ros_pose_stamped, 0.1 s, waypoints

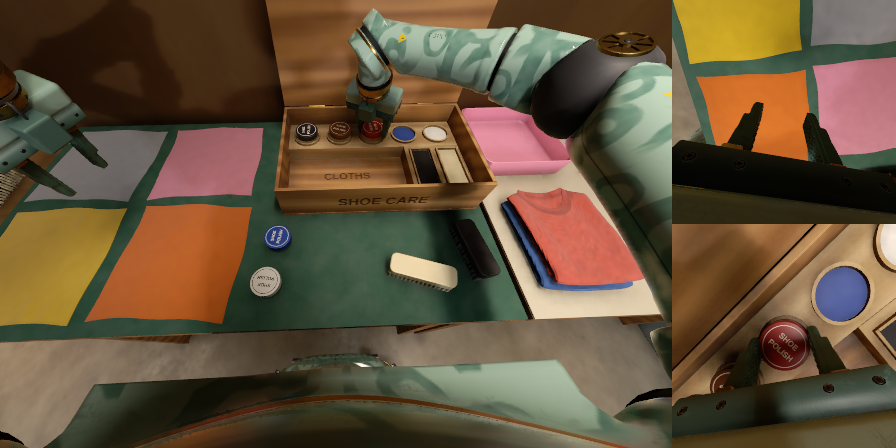R 698 -120 825, 26 -15 -95, -50 -87 0, 55. L 460 377 941, 7 21 -98, 94 -35 -1, 50. Base. Head -3 60. Camera 205 -3 1199, 50 -2 -87, -5 -100 0
right_pose: {position: {x: 0.6976, y: -0.1201, z: 0.8245}, orientation: {x: 0.955, y: -0.255, z: 0.146, w: 0.040}}
right_gripper: {position: 0.0548}
left_pose: {position: {x: 0.4600, y: 0.3771, z: 0.9414}, orientation: {x: -0.817, y: -0.567, z: -0.087, w: 0.065}}
left_gripper: {position: 0.0497}
base: {forward: 0.0000, left: 0.0000, turn_left: 0.000}
head: {pan: -0.046, tilt: 1.049}

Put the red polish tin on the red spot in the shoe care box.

right_pose: {position: {x: 0.6981, y: -0.1210, z: 0.8248}, orientation: {x: 0.954, y: -0.257, z: 0.149, w: 0.041}}
right_gripper: {position: 0.0648}
left_pose: {position: {x: 0.4596, y: 0.3761, z: 0.9418}, orientation: {x: -0.821, y: -0.561, z: -0.087, w: 0.063}}
base: {forward: 0.0001, left: 0.0004, turn_left: -0.001}
head: {pan: -0.046, tilt: 1.047}
